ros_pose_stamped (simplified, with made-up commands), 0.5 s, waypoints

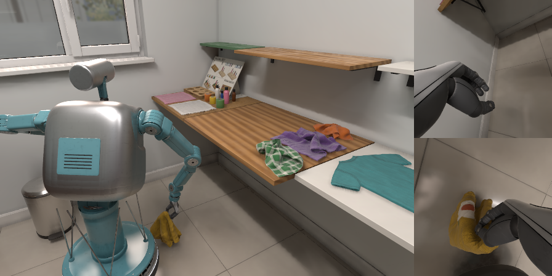R 332 -202 211, -22 73 -65, 3 -66 -75, 0, tips 24 53 118, 23 59 124, 5 37 98. L 467 262 575, 1 -5 -100, -94 33 -3, 23, tips 15 -28 124, 21 -67 126, 4 -66 125. Base. Camera -920 -610 1328, 91 10 -41, 10 -100 -2
right_pose: {position: {x: 0.3318, y: -0.2019, z: 0.2113}, orientation: {x: -0.905, y: -0.061, z: 0.096, w: 0.409}}
right_gripper: {position: 0.0000}
right_thumb: {thumb_x: 0.0244, thumb_y: 0.0526, thumb_z: 0.1177}
right_index: {index_x: 0.0232, index_y: 0.0588, index_z: 0.1243}
right_middle: {middle_x: 0.0052, middle_y: 0.0367, middle_z: 0.0983}
left_pose: {position: {x: 0.4674, y: 0.2621, z: 0.5749}, orientation: {x: 0.578, y: -0.816, z: 0.026, w: 0.010}}
left_gripper: {position: 0.0234}
left_thumb: {thumb_x: 0.0153, thumb_y: -0.0280, thumb_z: 0.1239}
left_index: {index_x: 0.0211, index_y: -0.0666, index_z: 0.1256}
left_middle: {middle_x: 0.0043, middle_y: -0.0661, middle_z: 0.1248}
base: {forward: 0.0000, left: 0.0000, turn_left: 0.000}

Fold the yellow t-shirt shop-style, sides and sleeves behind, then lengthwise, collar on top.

right_pose: {position: {x: 0.3374, y: -0.1974, z: 0.2313}, orientation: {x: -0.904, y: -0.107, z: 0.098, w: 0.402}}
right_thumb: {thumb_x: 0.0213, thumb_y: 0.0661, thumb_z: 0.1099}
right_index: {index_x: 0.0203, index_y: 0.0408, index_z: 0.1162}
right_middle: {middle_x: 0.0054, middle_y: 0.0336, middle_z: 0.0936}
left_pose: {position: {x: 0.4680, y: 0.2620, z: 0.5740}, orientation: {x: 0.578, y: -0.816, z: 0.027, w: 0.008}}
left_gripper: {position: 0.0232}
left_thumb: {thumb_x: 0.0154, thumb_y: -0.0277, thumb_z: 0.1240}
left_index: {index_x: 0.0210, index_y: -0.0665, index_z: 0.1256}
left_middle: {middle_x: 0.0043, middle_y: -0.0663, middle_z: 0.1249}
base: {forward: -0.0004, left: 0.0005, turn_left: 0.000}
